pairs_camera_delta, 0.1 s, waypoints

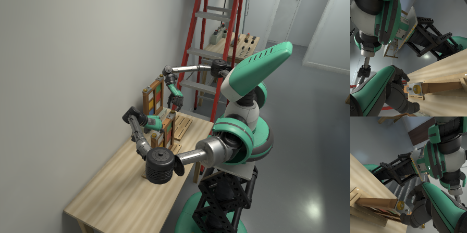R -10 -53 1353, -30 93 21, 86 36 -37, 27, tips 15 18 124, 15 77 125, 6 44 75, -10 41 66, -21 40 59. L -107 81 1178, -9 37 92, -100 0 -9, 43, tips 16 -4 125, 15 -80 126, 6 -44 74, -10 -41 66, -22 -39 60. Base. Camera 1158, 5 -78 -62

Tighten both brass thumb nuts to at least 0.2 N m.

R: position x=+1 y=+0 z=+1 rotation rx=-11.1 ry=-4.6 rz=+4.2 grip=-3 thumb thumb_x=+0 thumb_y=+0 thumb_z=+0 index index_x=+0 index_y=-5 index_z=+0 middle middle_x=+0 middle_y=+0 middle_z=-1 ring ring_x=+0 ring_y=+0 ring_z=+0 little little_x=-1 little_y=+0 little_z=+0 | L: position x=+1 y=+1 z=-1 rotation rx=+12.8 ry=+0.1 rz=+0.9 grip=-15 thumb thumb_x=+0 thumb_y=-13 thumb_z=+0 index index_x=+0 index_y=+9 index_z=+0 middle middle_x=+0 middle_y=+0 middle_z=+0 ring ring_x=+0 ring_y=+0 ring_z=-1 little little_x=+0 little_y=+0 little_z=+0 | base forward=+0 left=-1 turn_left=+0.0
